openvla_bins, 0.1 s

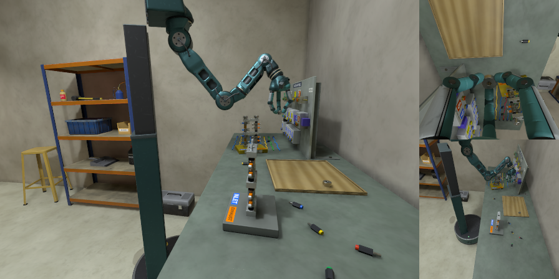R 340 -142 966, 10 96 26, -72 -11 68, 23, tips 0 -20 152, 17 10 152, -17 10 152. Base. Camera 342, -3 -98 -20

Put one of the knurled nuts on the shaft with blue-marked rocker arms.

128 128 128 128 128 128 14 128 128 128 128 128 128 128 128 128 128 128 116
